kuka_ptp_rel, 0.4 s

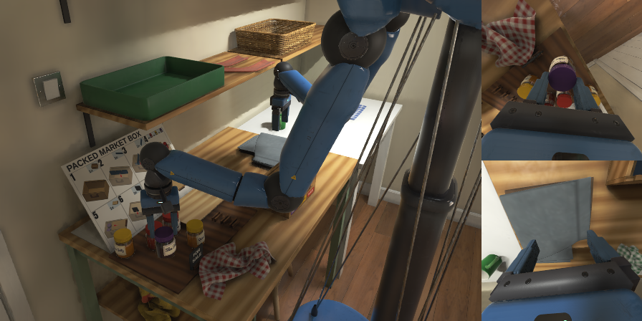R joints 32 16 92 0 -108 -32, 459 -457 177, 0 0 -100, 0 100 0, 94. L joints 13 11 94 0 -105 -63, 492 312 152, 0 0 -100, 77 64 0, 49. Torso joints 792. Base. Camera -58 943 815, 39 -78 -48, -89 -45 0

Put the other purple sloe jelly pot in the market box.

R: PTP_REL {A1 0.04, A2 -0.04, A3 0.07, A4 0.02, A5 -0.02, A6 -0.03}
L: PTP_REL {A1 -6.90, A2 -3.62, A3 8.62, A4 -0.04, A5 -4.82, A6 6.41}
L: GRIP(38.9)
